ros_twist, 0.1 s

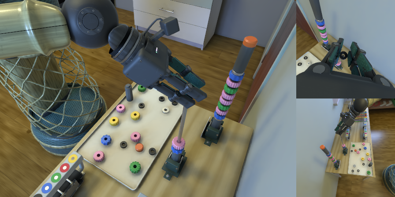R 927 -222 357, 70 31 -64, 40 -92 0, 24. Camera 995 -513 663, -33 57 -75, 87 49 -2

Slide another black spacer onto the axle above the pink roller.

twist: {linear: {x: 0.005, y: -0.003, z: -0.105}, angular: {x: 0.00, y: 0.00, z: 0.00}}
gripper: {position: 0.014}
